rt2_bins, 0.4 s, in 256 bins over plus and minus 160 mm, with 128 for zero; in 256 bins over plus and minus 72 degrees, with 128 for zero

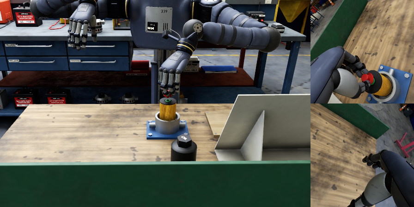R 472 -190 290, 0 0 -100, 100 0 0, 96, tips 15 -12 123, 21 106 124, 4 106 125, -13 107 122, -28 104 102. L 546 120 160, 6 -3 -100, -89 46 -7, 13, tips 15 -32 124, 21 -58 125, 4 -60 127, -13 -52 122, -27 -54 109. Camera 1455 265 551, -88 -18 -43, -21 98 1

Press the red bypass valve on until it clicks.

0 128 128 128 128 128 128 0 128 128 128 128 128 128 128 128 128 128 128 128 128 128 128 129 129 120 128 128 128 255 128 128 128 128 128 128 128 128 128 128 128 128 128 128 128
